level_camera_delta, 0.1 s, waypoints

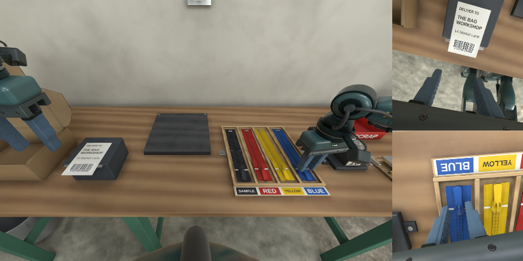R 326 359 278, -1 100 -2, -99 -1 -16, 25. L -301 197 205, -1 100 0, 100 1 1, 52. Base. Head 0 39. Camera 1193, 0 63 78, 100 0 0

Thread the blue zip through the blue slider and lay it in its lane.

R474430477500500500509 L500500500 B500500500 E501500
